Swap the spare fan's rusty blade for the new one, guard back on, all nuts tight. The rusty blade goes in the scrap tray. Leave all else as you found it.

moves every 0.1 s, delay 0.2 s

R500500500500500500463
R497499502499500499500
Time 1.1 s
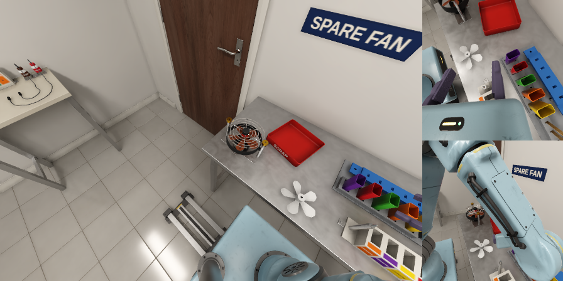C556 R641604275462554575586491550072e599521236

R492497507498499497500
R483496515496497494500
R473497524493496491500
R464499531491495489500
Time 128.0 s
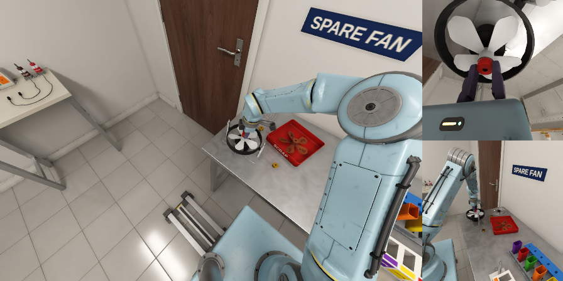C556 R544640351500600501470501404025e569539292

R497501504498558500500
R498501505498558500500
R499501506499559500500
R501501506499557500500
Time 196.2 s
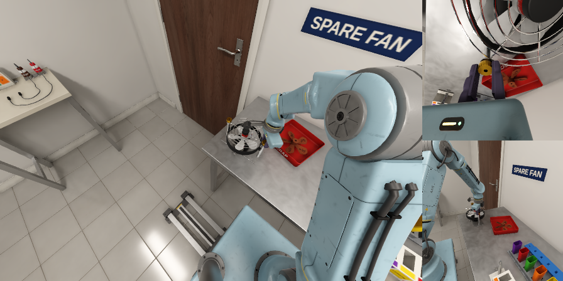C556 R562634340500600500495500600023e554529279

R502500500500511500500
R503500500500523500500
R504500500500526500500
R504500500500527501500
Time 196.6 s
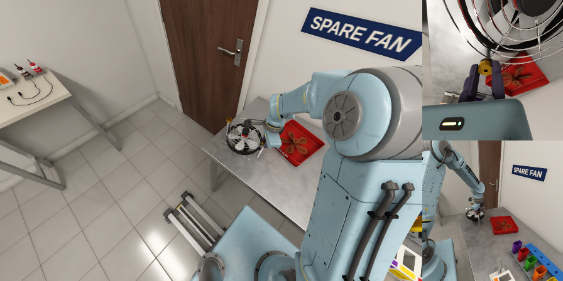C556 R563634340500600500513500599023e552529280

R504500499500528501500
R503500499500526500500
R502500500499517500500
hold
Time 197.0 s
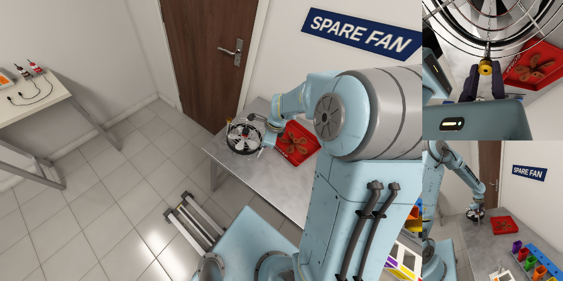C556 R564634340500600500550500586023e549530280

R501500500
hold
R501500500500502500500
R501500500500508500500
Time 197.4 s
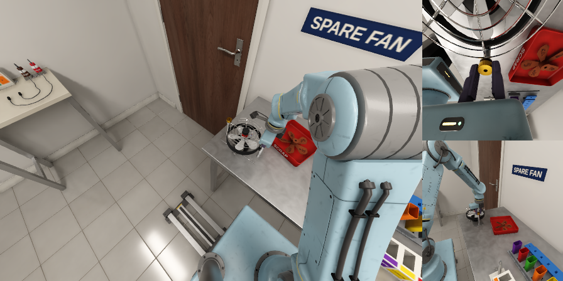C556 R564634340500600500555500584023e549530280

R502500500500515500500
R502500499500518500500
R502500499500518500500
R501500500500512500500
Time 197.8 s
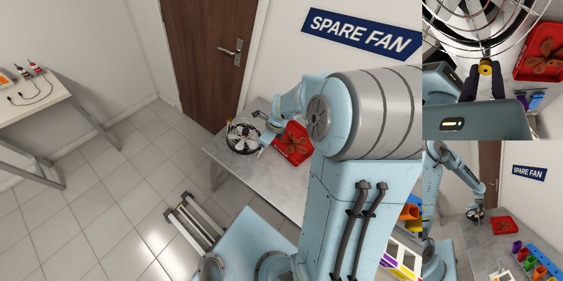C556 R565634340500600500570500571024e548530280

hold
hold
R500500500500501500511
hold
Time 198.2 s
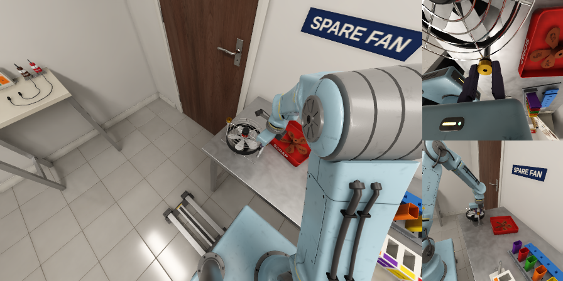C556 R565634339500600500574500567024e547530280

hold
hold
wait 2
R501498501
R502493502
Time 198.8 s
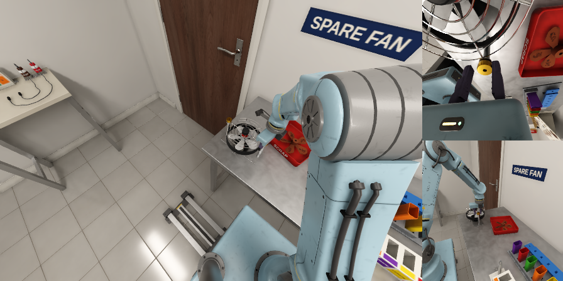C556 R565634339500600500575500566035e547530280

R502482502
R501472499500500500525
R499461489
R498454480
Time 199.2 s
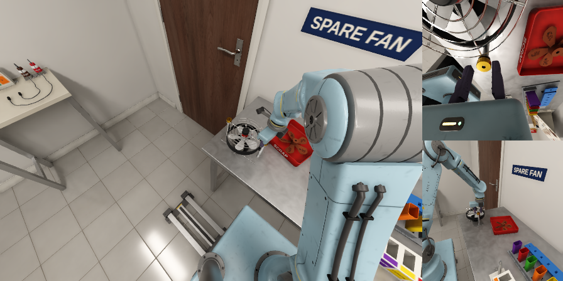C556 R566629340500600500575500566035e547528276

R499455476
R499462478
R499475483
R499486488
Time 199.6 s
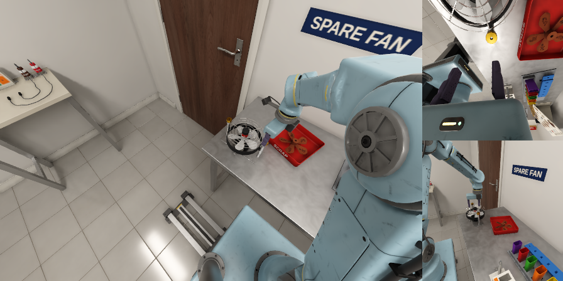C556 R565608331500600500575500566060e550519260

R500494495
hold
hold
R500501500
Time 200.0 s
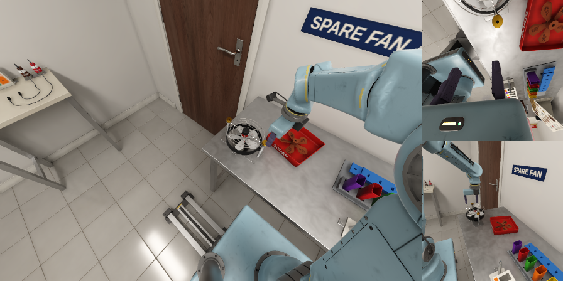C556 R565604328500600500575500566060e551518255

hold
hold
hold
hold
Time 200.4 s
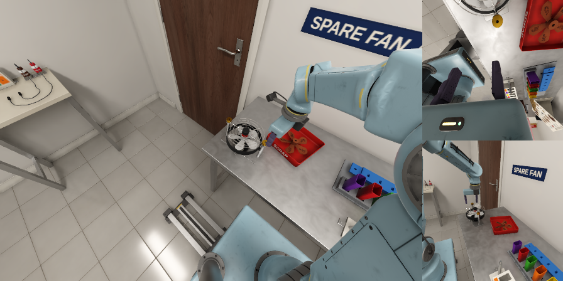C556 R565604328500600500575500566060e551518255

hold
hold
hold
hold
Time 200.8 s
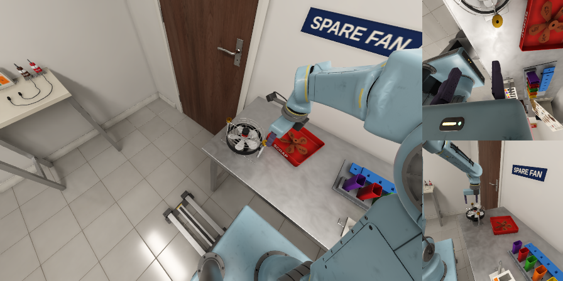C556 R565604328500600500575500566060e551518255

done
